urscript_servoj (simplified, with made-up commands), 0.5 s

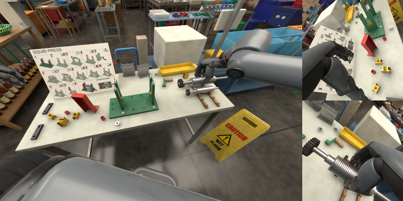R joints 93 79 -84 123 77 -52 46, 580 -124 993, 0 0 -100, 90 44 0, 34, tips 16 22 124, 26 72 124, 6 72 124, -15 72 121. L joints -43 69 79 95 113 -106 -47, 251 628 1054, 0 0 -100, -82 57 0, 96, tips 17 13 122, 29 -106 123, 6 -107 125, -18 -107 121. Torso joints 563. Base. Head 14 50. Camera 126 19 1313, 62 16 -77, 25 -97 0
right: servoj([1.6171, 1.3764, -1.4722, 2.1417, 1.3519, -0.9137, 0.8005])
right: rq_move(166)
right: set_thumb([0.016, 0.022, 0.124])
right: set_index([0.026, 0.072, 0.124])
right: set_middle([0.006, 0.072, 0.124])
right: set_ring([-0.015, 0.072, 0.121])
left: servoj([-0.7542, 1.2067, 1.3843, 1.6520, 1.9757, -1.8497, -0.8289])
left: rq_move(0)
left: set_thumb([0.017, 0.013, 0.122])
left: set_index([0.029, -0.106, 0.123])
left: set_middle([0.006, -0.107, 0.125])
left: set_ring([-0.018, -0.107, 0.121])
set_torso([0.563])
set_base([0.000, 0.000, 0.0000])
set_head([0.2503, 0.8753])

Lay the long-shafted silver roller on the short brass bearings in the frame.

right: servoj([1.7728, 1.1442, -1.4141, 2.1288, 1.3750, -1.0833, 1.0350])
right: rq_move(205)
right: set_thumb([0.022, 0.066, 0.104])
right: set_index([0.024, 0.045, 0.115])
right: set_middle([0.006, 0.058, 0.119])
right: set_ring([-0.015, 0.065, 0.120])
left: servoj([-0.7538, 1.2064, 1.3858, 1.6512, 1.9762, -1.8510, -0.8291])
set_base([0.000, 0.000, 0.0003])
